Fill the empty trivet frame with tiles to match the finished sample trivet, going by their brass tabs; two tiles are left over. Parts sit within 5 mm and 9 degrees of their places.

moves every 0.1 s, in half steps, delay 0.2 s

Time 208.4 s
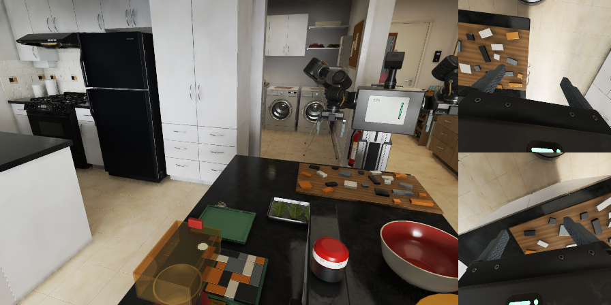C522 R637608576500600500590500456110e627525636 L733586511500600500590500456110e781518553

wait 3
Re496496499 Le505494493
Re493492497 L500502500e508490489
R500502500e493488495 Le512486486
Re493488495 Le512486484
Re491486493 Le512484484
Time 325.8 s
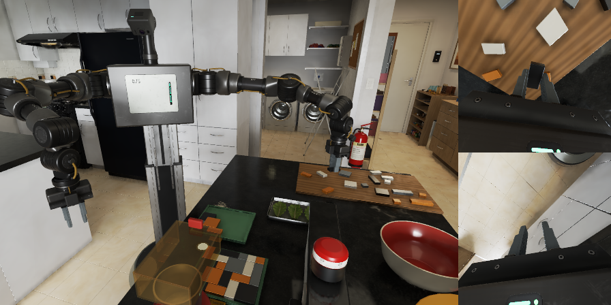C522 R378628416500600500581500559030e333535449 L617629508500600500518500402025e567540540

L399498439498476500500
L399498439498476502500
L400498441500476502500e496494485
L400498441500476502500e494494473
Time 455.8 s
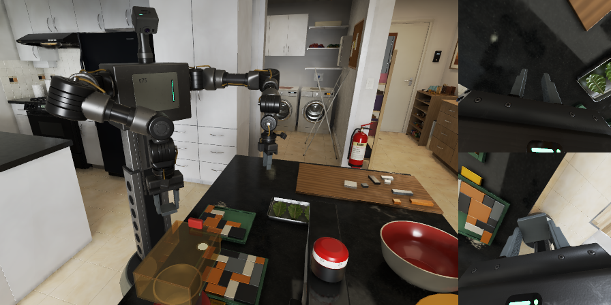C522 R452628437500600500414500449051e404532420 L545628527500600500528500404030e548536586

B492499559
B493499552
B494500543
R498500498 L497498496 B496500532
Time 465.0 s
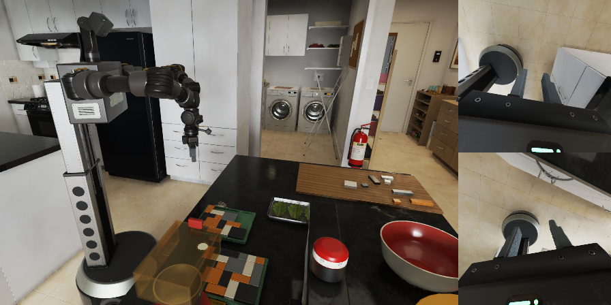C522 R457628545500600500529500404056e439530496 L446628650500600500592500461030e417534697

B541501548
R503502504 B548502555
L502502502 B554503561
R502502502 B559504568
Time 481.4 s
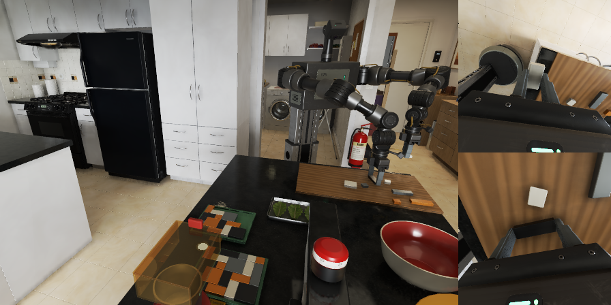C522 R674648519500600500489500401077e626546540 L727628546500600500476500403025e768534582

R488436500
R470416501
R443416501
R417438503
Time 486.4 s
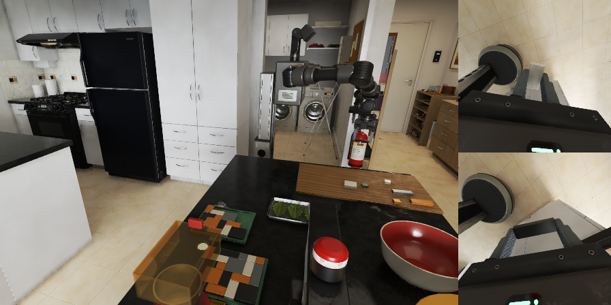C522 R702629613500600500576500435077e664527578 L738629712500600500567500426025e730534768

B462498534
L498498500 B457498540
B453498544
B449498547
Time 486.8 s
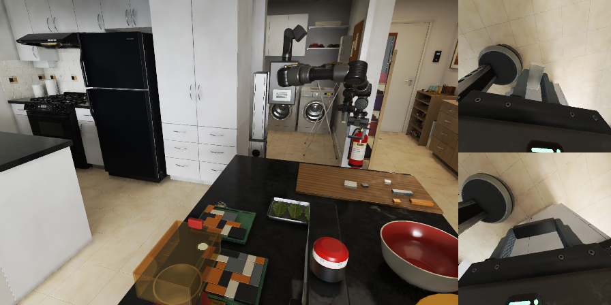C522 R697629628500600500582500443077e662527591 L723629730500600500574500433025e707534787

L496498503 B444497554
B441497557
R498498500 B438496560
B434496563
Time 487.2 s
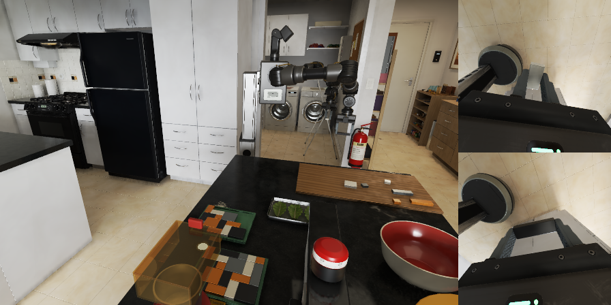C522 R688629648500600500589500454077e659527604 L700629752500600500582500443025e681534804

B432496566
B430496568
R498498498 B428495571
L498498498 B426495572
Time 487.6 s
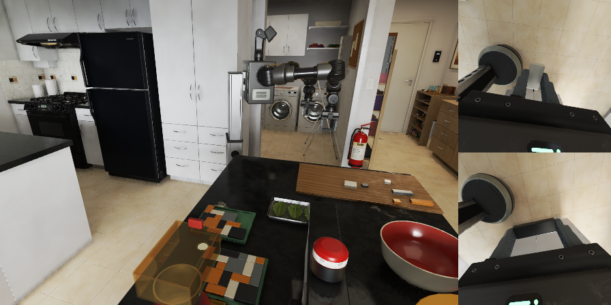C522 R671629673500600500596500472077e650527624 L663629778500600500592500460025e635534825

B425495573
B424495574
B423494576
B424494575
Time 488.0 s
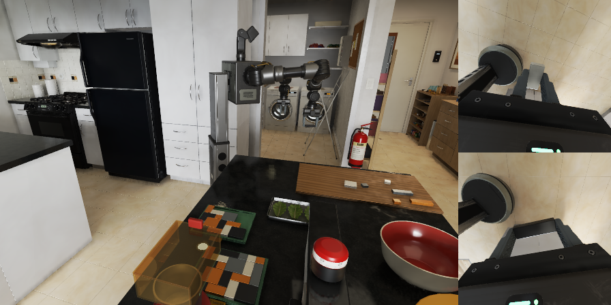C522 R643628700500600500600500496077e632527650 L609629800500600500599500483025e563534839

B424494574
B426495571
B426495570
B428495569
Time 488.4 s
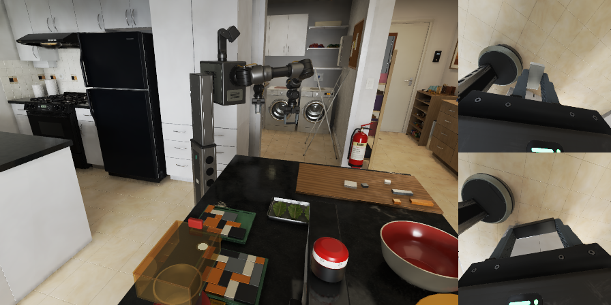C522 R615628716500600500599500516077e618527664 L562628808500600500600500503025e517534838

B431495567
B432496565
L502500500 B434496561
B438496559
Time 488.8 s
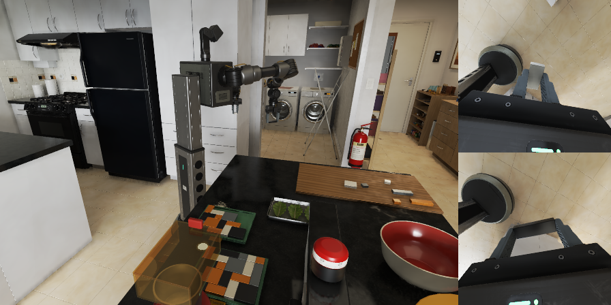C522 R579628728500600500592500539077e591527679 L506628804500600500596500527025e449534821

B442497556
B445497551
B450498547
B454498544
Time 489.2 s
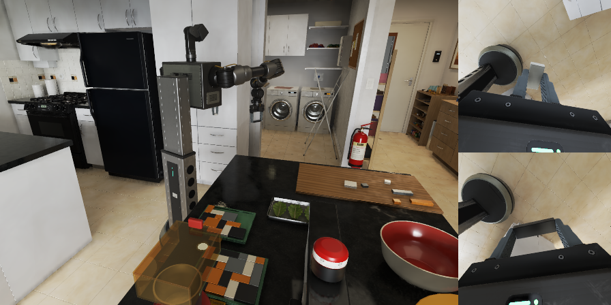C522 R550628730500600500584500555077e572527684 L465628792500600501590500543025e407534800

B459498538
L504500501 B463499535
R502500498 B468499528
B473499524
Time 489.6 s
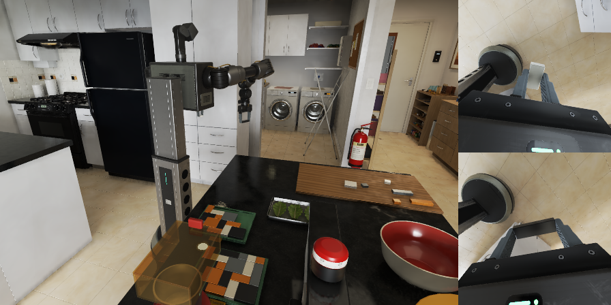C522 R531628730500600500576500565077e560527687 L439628781500600501584500554025e385534784

B479500519
B484500513
R504502501 L504502501 B489500510
B495500506
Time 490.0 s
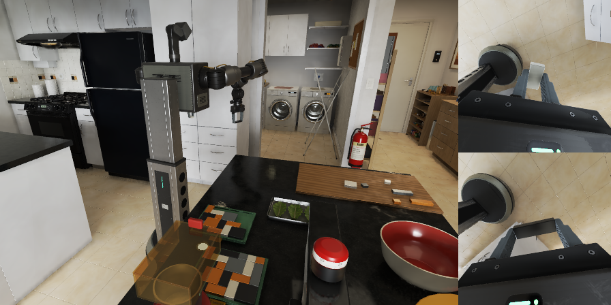C522 R518628727500600500571500571077e550527686 L422628771500600501580500561025e367534769

B496500500
B492500493
B484500482
B476500470
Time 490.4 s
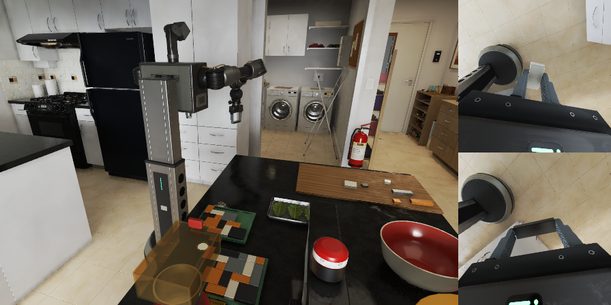C522 R517629725500600500570500571077e549527683 L421629768500600500579500561025e366534766

R498494490 L501494492500502500500 B468501459
R500496490502502500500 B460502448
B453503440
B448503435
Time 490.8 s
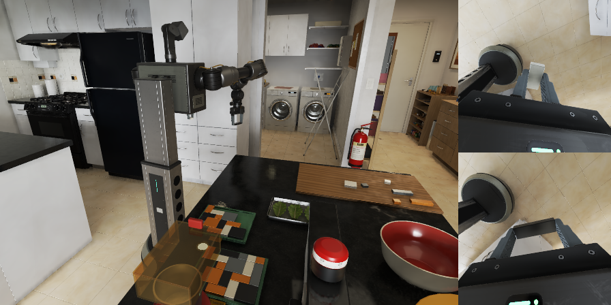C522 R519628707500600500576500565077e548527658 L427629758500600500584500554025e375534759

B443504430
L498498498 B439505424
R497496496 B435506420
B431506417
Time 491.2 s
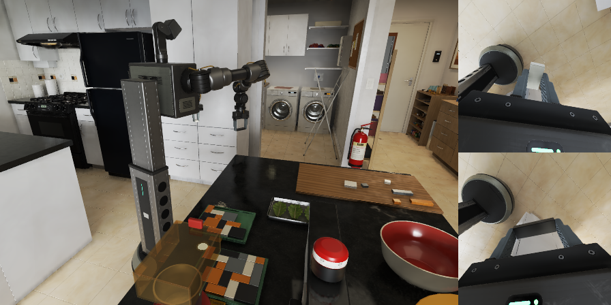C522 R522629666500600500587500549077e540527611 L441629734500600500593500537025e390534744

B429506416
B428507415
B428507416
B430506420
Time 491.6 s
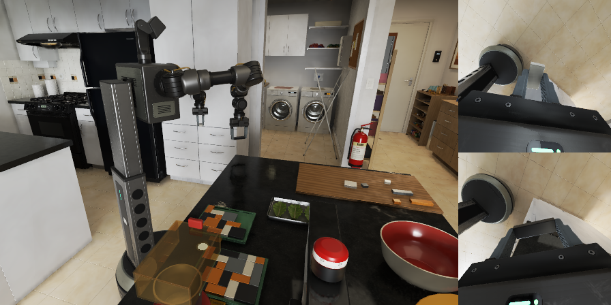C522 R515629620500600500596500529077e524527569 L451629704499600500599501516025e401534728

B432506423
R499500504498500500500 B434506424
B438505430
R500500502 B442504435
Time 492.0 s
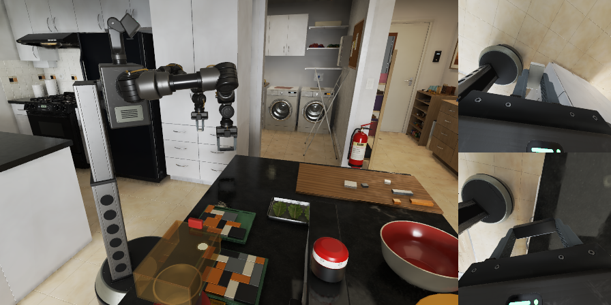C522 R491628565500600500600500502077e482527508 L452628663500600500599500489025e412534697

L498500502 B447504440
B454503447
R503500506 L501502504 B460503455
B468502463
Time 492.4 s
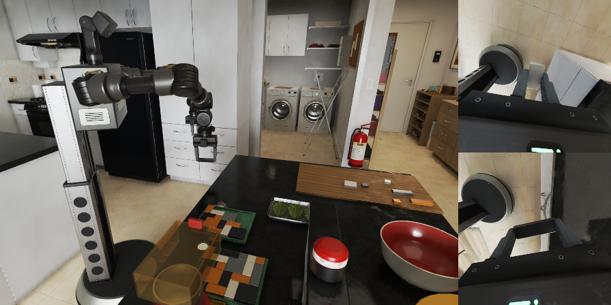C522 R468628535500600500599500484077e455527485 L446628638500600500596500472025e413534681

L503502504 B475502472
L503502504 B483501482
R503502504 B490501491
L503502506 B499501495
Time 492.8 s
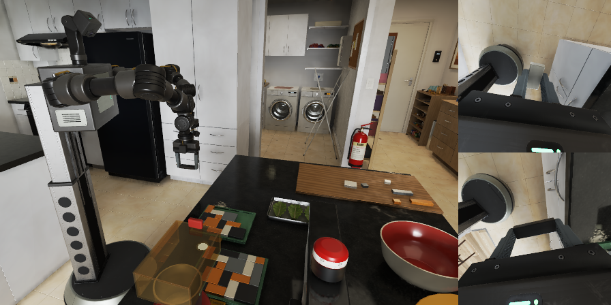C522 R450628517500600500596500473077e431527469 L440628622500600500592500460025e412534669

B509501489
B519501476
L506502497 B528500461
B537499448
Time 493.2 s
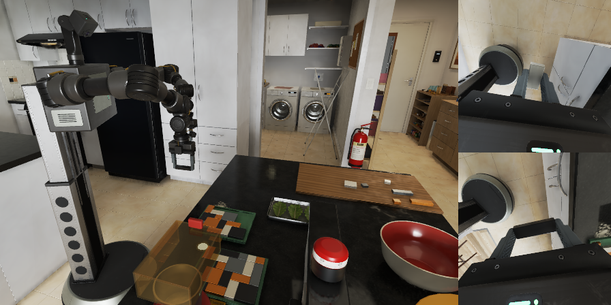C522 R448628515500600500596500471077e429527466 L441628620500600500591500459025e416534667

R505502491 L505500491 B545498438
B552497431
B558496426
R500502500 L502502498 B563495421
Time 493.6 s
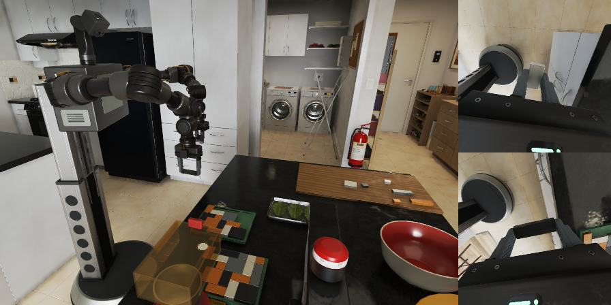C522 R457628501500600500592500460077e432527455 L461628606500600500586500449025e439534656

R500502498 B566494418
B569494416
B568494419
B567494420
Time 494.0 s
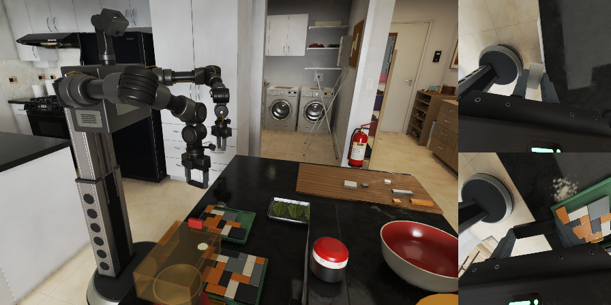C522 R467628471500600499581500442077e433527432 L494629573500600500573500432025e483534626

B565494424
B561494430
L498498500 B554495438
B548496447
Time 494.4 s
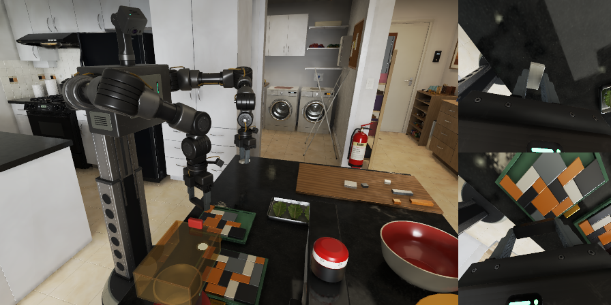C522 R471629437500600500566500425077e429527407 L521629530500600500555500417025e523534584

R496496503 B541497457
L497496507 B532497466
R499496506 B523498477
B513498489
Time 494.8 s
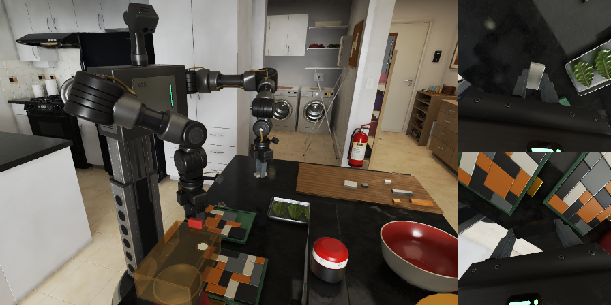C522 R470629412500600500552500415077e422527390 L534629495500600501540501409025e545534549

R501496506 L499498506
hold
hold
hold
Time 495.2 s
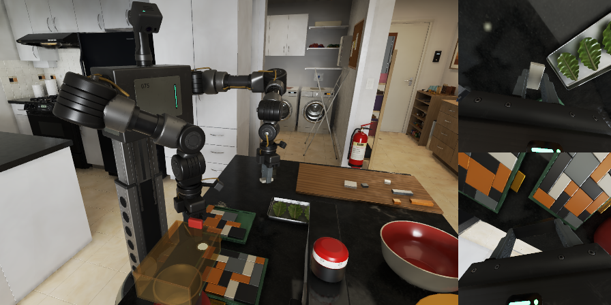C522 R470629405500600500548500413077e422527385 L538629485500600501537501407025e550534539

hold
R499502496 L500500498
hold
hold
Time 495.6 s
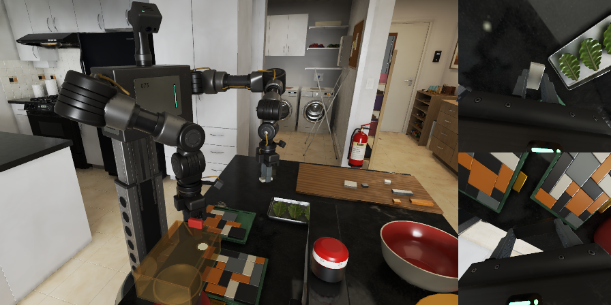C522 R469628406500600500548500412077e421527385 L537628486500600500536500407025e550534539

hold
hold
R509502521500492500500 L510500537 B500500500
R523506545500482500500 L520500574
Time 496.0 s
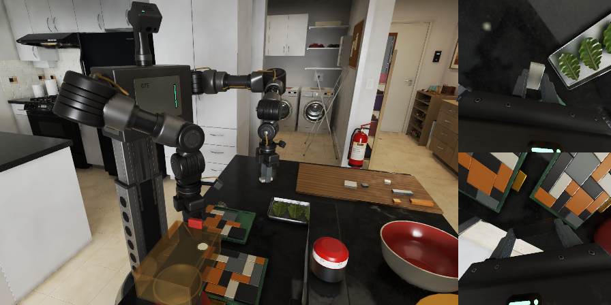C522 R469628406500600500548500412077e421527385 L537628486500600500536500407025e550534539

R536508575500472500500 L525500593
R547506596500466500500 L522500586
R551508603500464500500 L512500553
R548512600500462500500
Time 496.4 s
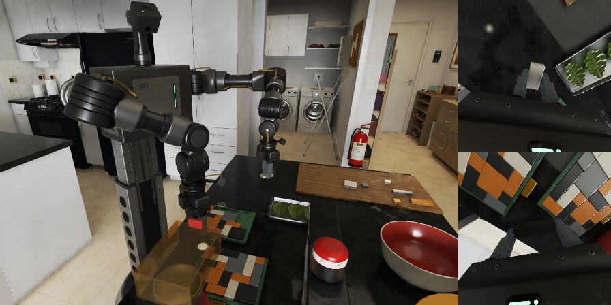C522 R474630416500600500560500420077e431529391 L541628499500600500536500407025e554534555

R545514594502462498500 L499498496
R547512594502462498500
R548512600500462500500e569506578
R548514602500464500500e566508585
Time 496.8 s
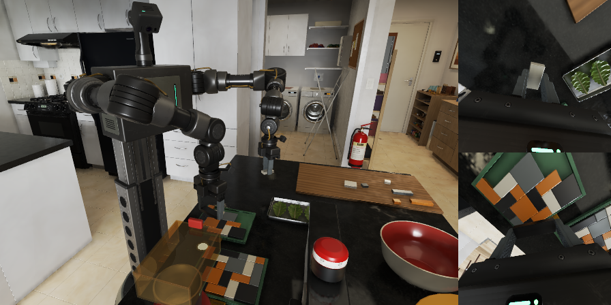C522 R483632434500600500577500436077e442530401 L542628504500600500536500407025e554534557

R543518590500468500500
R534524572500472500500
R521528541500478498500
R511526519500486498500
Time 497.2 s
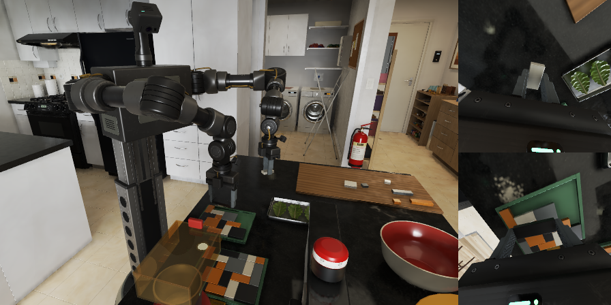C522 R494636455499600500591501459077e458534420 L542628504500600500536500407025e554534557

R503516506
R500506502500498500500
hold
hold
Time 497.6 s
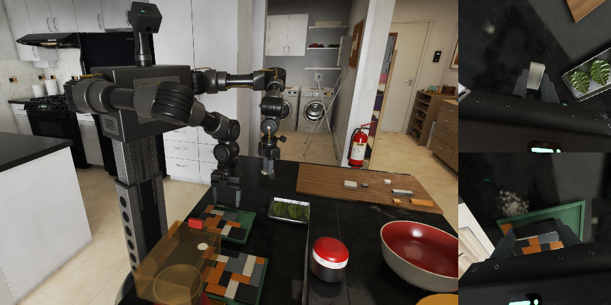C522 R496640459500600500595500467077e459536424 L542628503500600500536500407025e554534557

hold
hold
hold
hold
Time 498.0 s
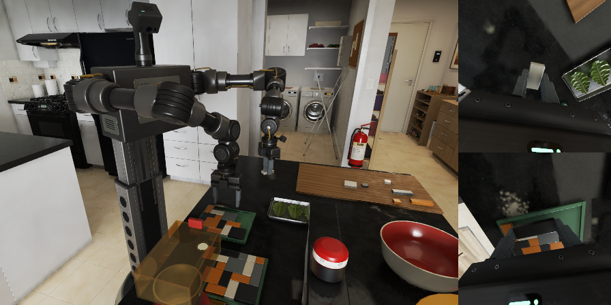C522 R496640459500600500595500468077e459536424 L542628504500600500536500407025e554534557

hold
R500514498
R500528498
R498532498
R500524500
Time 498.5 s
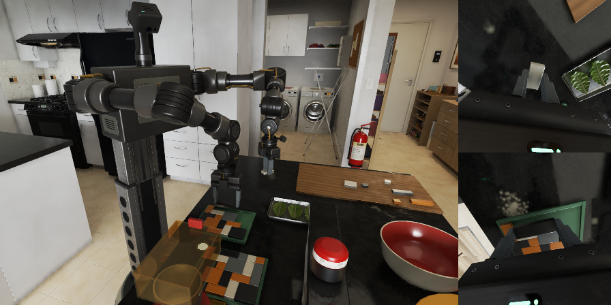C522 R496641459500600500595500468077e459537424 L542628504500600500536500407025e554534557

R500516500
R500508500
R497504496
R497502494
